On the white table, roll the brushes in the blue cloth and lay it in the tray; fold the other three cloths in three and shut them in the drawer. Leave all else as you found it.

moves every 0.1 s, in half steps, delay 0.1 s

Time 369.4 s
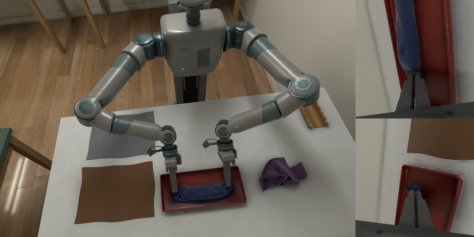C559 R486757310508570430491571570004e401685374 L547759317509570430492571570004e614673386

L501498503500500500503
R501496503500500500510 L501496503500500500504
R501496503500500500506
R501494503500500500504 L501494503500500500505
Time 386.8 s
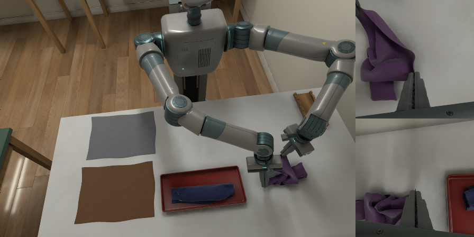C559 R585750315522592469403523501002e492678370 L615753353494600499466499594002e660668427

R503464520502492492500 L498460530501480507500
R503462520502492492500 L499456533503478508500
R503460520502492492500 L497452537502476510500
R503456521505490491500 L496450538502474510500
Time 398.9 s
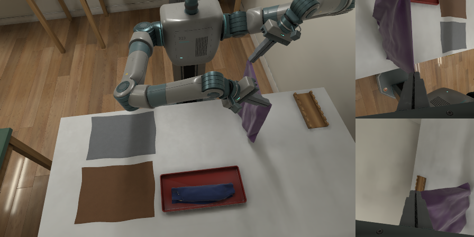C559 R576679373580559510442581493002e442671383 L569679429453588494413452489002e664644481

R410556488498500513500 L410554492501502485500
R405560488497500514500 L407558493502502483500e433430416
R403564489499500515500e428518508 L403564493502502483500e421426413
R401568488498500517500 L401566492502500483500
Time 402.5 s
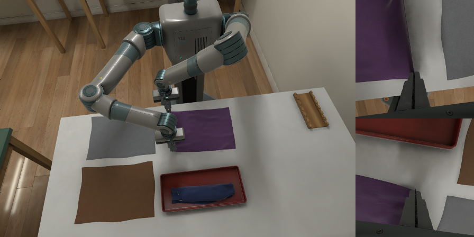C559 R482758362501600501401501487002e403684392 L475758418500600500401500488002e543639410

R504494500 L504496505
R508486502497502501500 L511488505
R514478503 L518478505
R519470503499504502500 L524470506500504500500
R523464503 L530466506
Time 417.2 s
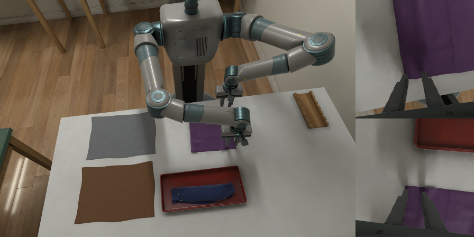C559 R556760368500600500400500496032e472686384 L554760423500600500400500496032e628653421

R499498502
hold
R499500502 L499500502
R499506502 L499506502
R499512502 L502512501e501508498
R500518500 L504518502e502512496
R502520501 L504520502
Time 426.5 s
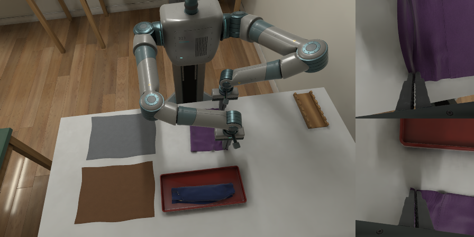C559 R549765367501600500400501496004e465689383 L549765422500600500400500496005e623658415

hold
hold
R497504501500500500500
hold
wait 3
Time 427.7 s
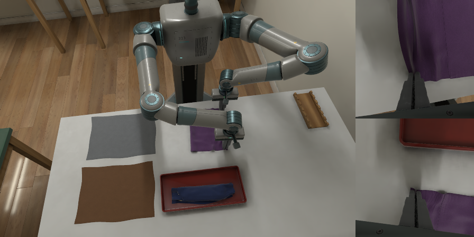C559 R549765367500600500400500496002e465689383 L549765422500600500400500496003e625664415

R484476501501500494500 L484476501502500492500e480506486
R481466502500498491500 L479466503501500489500e463482481
R479458503502498487500 L476460503502500487500
R477458502502498487500 L474460503502498487500
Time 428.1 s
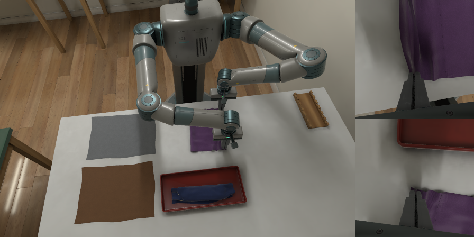C559 R547763366503600500400503496002e461688382 L547763422503600500400503496003e623664414

R475460501503500486500 L474462503503498486500
R475464501501500485500 L472466502501498485500
R473470500502500483500 L472470502502500483500
R471474499503498481500 L470474501500500482500
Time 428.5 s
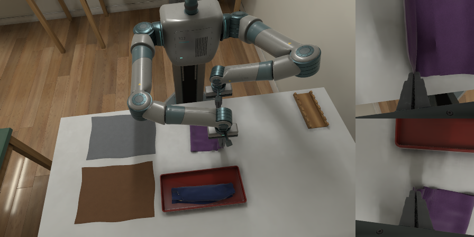C559 R543756366512599501401512495002e450687381 L543756422512599501401512495003e611656409

R469478500504498479500 L468478502502498479500
R467480499503498477500 L464480500503498477500
R464480500502498474500 L463480502504498475500
R464482500503498472500 L462482501502498474500
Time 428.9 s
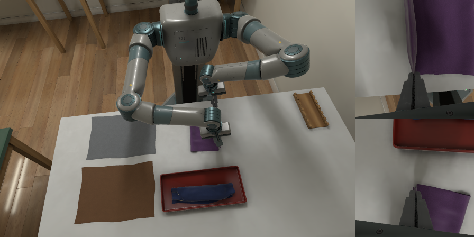C559 R538753366523597503403523495002e438689382 L538753422523597503403523495003e596652405

R464486500503498472500 L463486502502498474500
R467490499503498472500 L463490502503498472500
R469494500503500472500 L466496501503500472500
R470500501503500472500 L466500501503500472500
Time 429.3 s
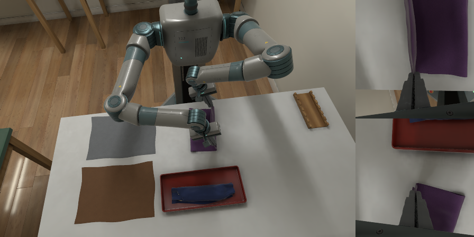C559 R533751365537593504408538494002e424694385 L532751422537593505407537494003e579651402

R470502501503498472500 L469502500501500471500
R471506499504498471500 L468504502501498471500
R473508500504498471500 L470508501501498471500
R475508501502498470500 L470510501501498471500
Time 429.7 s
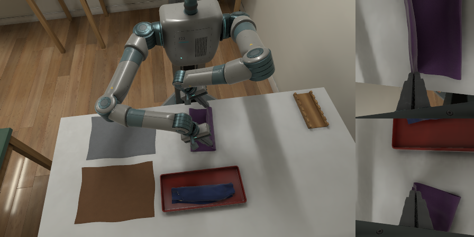C559 R528751365551586506415552494002e412701389 L527751422551586506415552494003e562653401

R478510500501500471500 L474512502503500472500
R481510502503500472500 L477510502503500472500
R483512503502500474500 L481512502502500474500
R483512503502498474500 L483512503502500474500
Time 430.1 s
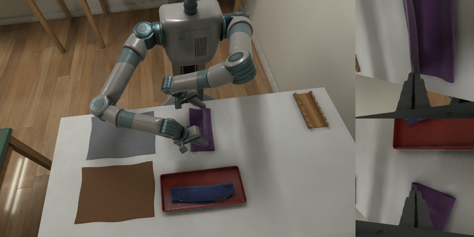C559 R524753365564576508424565495002e403709395 L522753421564576508424565495003e548657402

R486514502502498474500 L486514502501500476500
R486514502502500474500 L486516502501500476500
R487516503503500477500 L486516502500500478500
R487516503502500479500 L487516503502500479500
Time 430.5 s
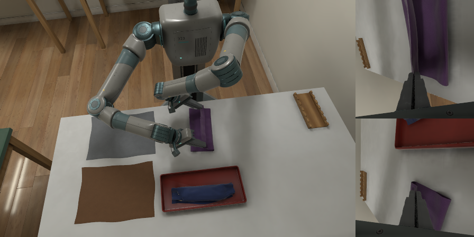C559 R521755365574567509434575495002e397717400 L520755421574567509434575495003e537663403

R490514502501500480500 L490514502501500480500
R493512501501500485500 L494512504501500485500e467542503
R496506503501500489500 Le482534500
R499502502 L499502502500500496500
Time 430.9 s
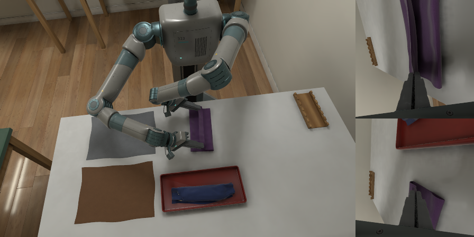C559 R519758365581559510442581496002e394722404 L518758422581558510442581496003e531669404

L501500503
hold
hold
hold
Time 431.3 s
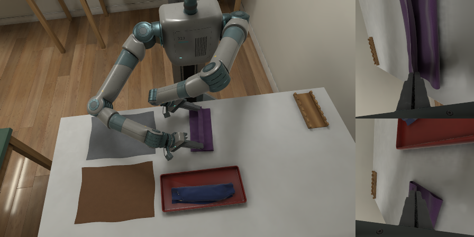C559 R519758365581557510443582496002e393723405 L517758422581557510443582496003e531670404

hold
R505498503 L504500502
L505500503
hold
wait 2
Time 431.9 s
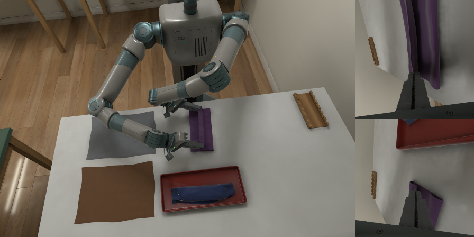C559 R520758365581557510443582496002e394723405 L518758422581557510443582496003e531670404

R501496503499500497500 L499498502499500497500
R496494503500500496500 L497496501500500496500e496522498
R492494503501500494500 L493494501501500494500e497534496
R490492502501500494500 L490492502501500494500e500538496
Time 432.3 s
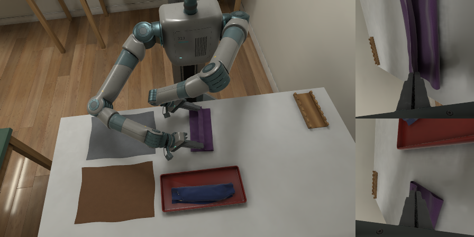C559 R519758365582556510444583496002e393723405 L517758422582556510444583496003e531672404

R491492500501500494500e492502507 L492492503501500494500e497538496
R493494501501500494500 L493494501499500493500e499532497
L496496503e496526498
hold
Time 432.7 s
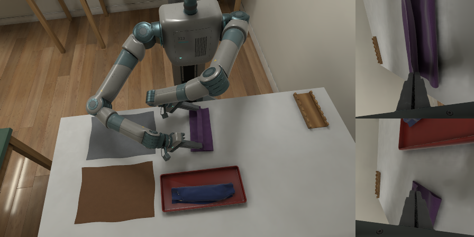C559 R517757365584553510447585497002e391724407 L516757421584553510447585496003e531677403

R501496503 L501498503
hold
hold
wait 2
R501496503500500500510 L501496503500500500510
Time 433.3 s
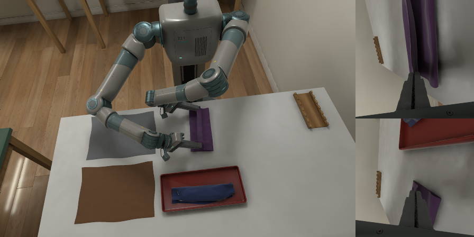C559 R517757365584553510447585497002e391724407 L516757421584553510447585496003e531678403

R501494503500500500515 L499494502500500500515
R499490502 L499490502
R497488501499500502507 L497488501500500500507
R496486503 L496486503
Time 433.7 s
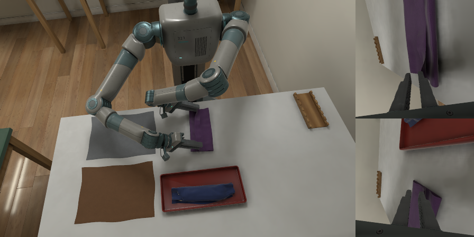C559 R517756365584553510447585497024e391723407 L515756421584553510448585496025e530677403

R495486502 L495486502e500502500
R492486503 L493486501e503504499
R488484501500500500503 L493486501499500502503e503504499
R485482499 L495488502
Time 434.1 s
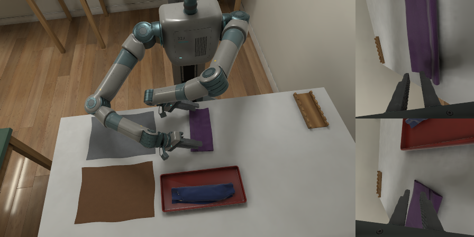C559 R516754365584553510447585496027e390722407 L514754421584553510447585496028e530677403

R482480500
R487484500
hold
hold
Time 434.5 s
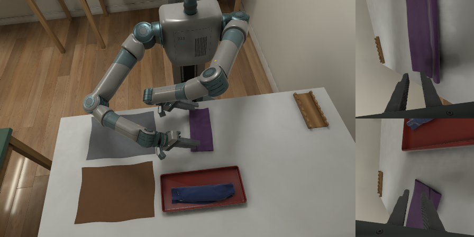C559 R513752364584553510447585497027e388721408 L513753421584553510447585496028e530677403

hold
R503496504499500506503 L502498501499500506503
R503496504497500514500 L503498504499500515500
R504496502495500522500 L503496504497500523500e533466492
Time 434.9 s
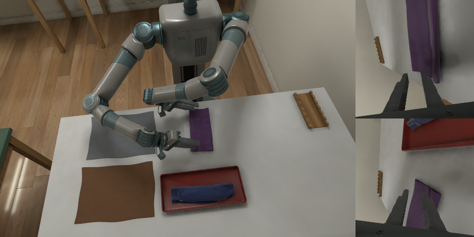C559 R513751364583555510445583496030e388720407 L513753421583555510445583496031e532676403

R504496502496500529500 L504496505497500528500e536444496
R504496502494500533500 L504494505495500531500
R503496504495500536497 L503494504496500534497
R503496504494500538500 L503494504497498537500
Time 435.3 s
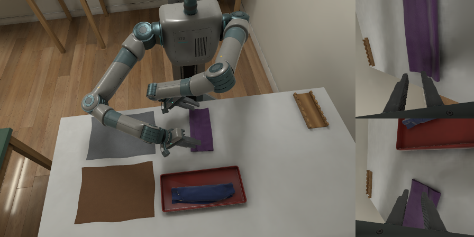C559 R513751364572568509432573494029e392712402 L514753422573568508432573494028e539667402

R504494502495500540497 L503494504496498538500
R504496502495500540500 L504496505496500538500
R504494500495500540500 L504496506495500540500
R502496501494500538500 L504496506496500538500
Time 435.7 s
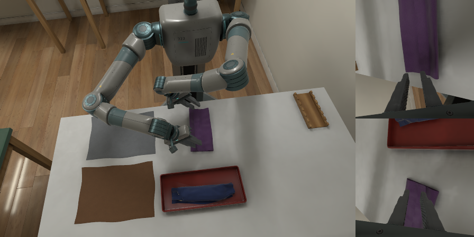C559 R514751364558581507419559493026e397705397 L514752422559581507420559493028e548664400

R504496502495500536500 L504496506496500538497
R504498502493500535500e559448467 L504498505496500538497
R506498501496500534500 L504500505496500538497
R509500500494500533500 L504504505495500540500
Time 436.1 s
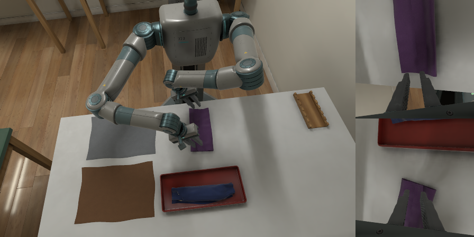C559 R514751364539592504409540491026e408695390 L514752422538592505408538492025e566661399

R511502501497500532497 L504508505496500543500
R513506502495502531497 L504510505495500545500
R513506500495502531500 L506512505494500546500
R513508500495502531500 L506514505495500545500
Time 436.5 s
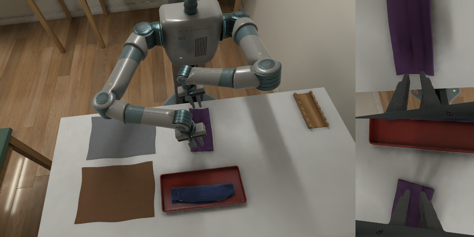C559 R516752364523597502403523491023e419689386 L515754423515599502402515491025e583664399

R513508502496500529500 L504514505496500543500e619538518
R513508502497500528500 L504514505496500538500
R511508501496500525500 L503516504496500534500
R506506501496500521500 L503516504497500528500
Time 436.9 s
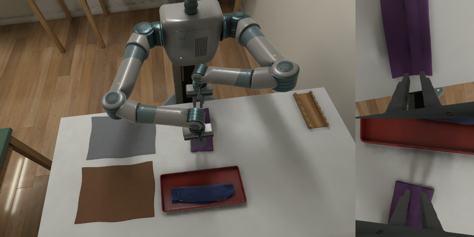C559 R518753364508600501401508491023e430686383 L516756423493600499401493491025e600670402

R504506502496500516500 L502516505497500523500
R502504501498500513500 L501518503
L501520503497500510500
R499500502499500506500 L499520502498500508500
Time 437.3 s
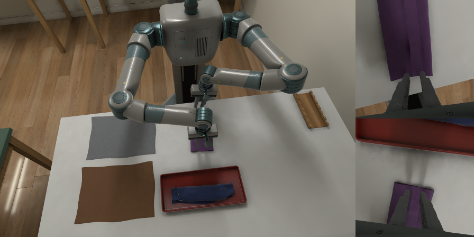C559 R519754364500600500400500491023e436684382 L516760423483598498402482491025e608676404

R499500502 L499520502
R501500503500500504500 L501518503500500504500
R501500503 L501516503
hold
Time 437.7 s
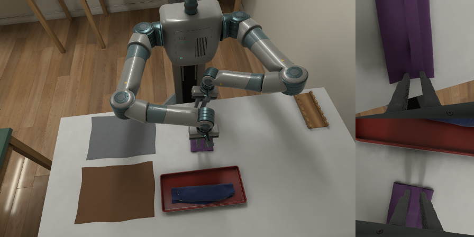C559 R519755364497600500400497491023e437684382 L516763423480598498402480491025e610680405

hold
hold
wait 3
R497498501 L496500503
hold
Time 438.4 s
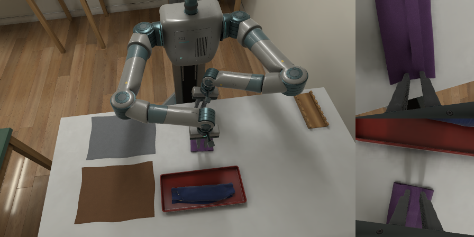C559 R519755364497600500400497491023e438684382 L516763423479598498403479491025e610680405

hold
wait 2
L497498501
L494498499
L489498499
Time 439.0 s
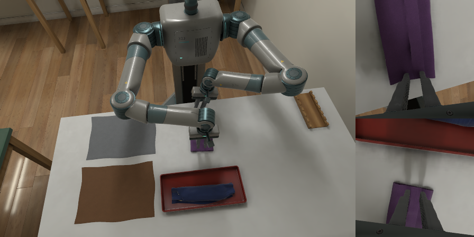C559 R518755364497600500400497491023e437684382 L516763423480598498403479491025e610681404

L487500498
L487500500
L487500500
L488498501
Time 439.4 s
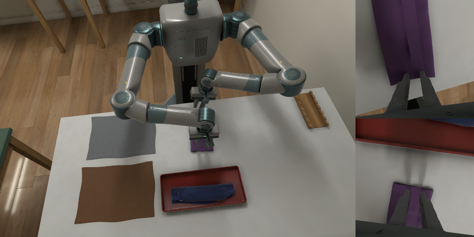C559 R518755364497600500400497491023e437684382 L514763423480598498402479491025e607681404

L489496499
L491494500
L491494500
L492492503
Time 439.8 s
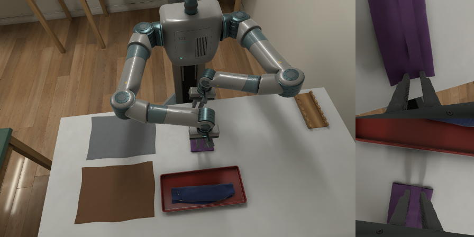C559 R518755364497600500400497491023e437684382 L512763422480598498403479491025e606680403

L492492503
L492492503
L495494502
hold
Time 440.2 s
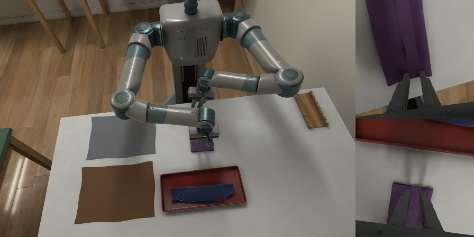C559 R518755364497600500400497491023e437684382 L511762422480598498403479491025e605680403

hold
hold
L499496502500500491505
L497496501502500483513
L496496500503500472500
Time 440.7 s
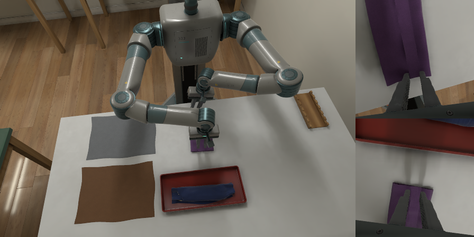C559 R518755364497600500400497491023e437684382 L511762422480598498402480491030e604679402

L494496499504500466504
L496496500504500466500
L496494500504500471500
L497496501501500480500
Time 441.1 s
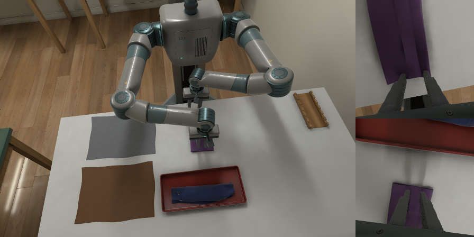C559 R518755364497600500400497491023e437684382 L510761422499600500400499491042e588673399

hold
L501498503
hold
L502498501500500500500
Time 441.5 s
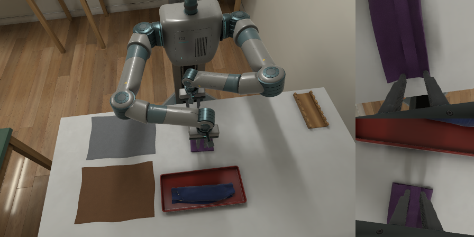C559 R518755364497600500400497491023e437684382 L510761422505600501401505491042e585672398

hold
hold
L501502503499500502500
L501506503500500504500
